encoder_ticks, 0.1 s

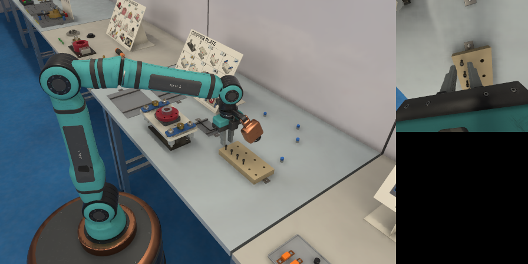R joints 14 -6 110 0 76 63, 577 -133 920, 0 0 -100, 98 21 0, 25. Base. Camera 110 -1021 1700, 29 75 -59, 93 -37 -1
2212,1984,3297,2045,2908,2768,25,0,0,2048

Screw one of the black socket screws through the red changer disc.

2210,1987,3316,2045,2886,2770,25,0,0,2048
